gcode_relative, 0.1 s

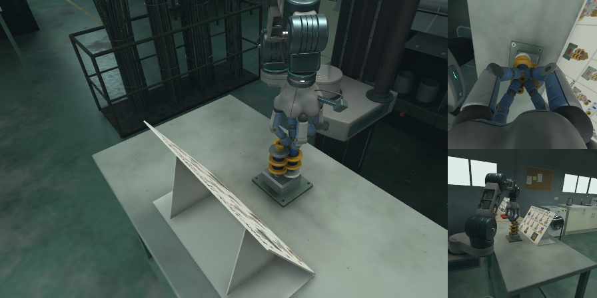R 431 216 1024, 0 1 -100, 83 -56 0, 14, tips 0 -16 156, 17 0 156, 0 17 157, -16 0 156. Base. Camera 894 598 1503, -41 -64 -65, -80 59 -6

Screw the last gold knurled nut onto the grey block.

G91 G1 X0.0 Y0.0 Z0.0 A0.2 B0.0 C-12.1 S0.0
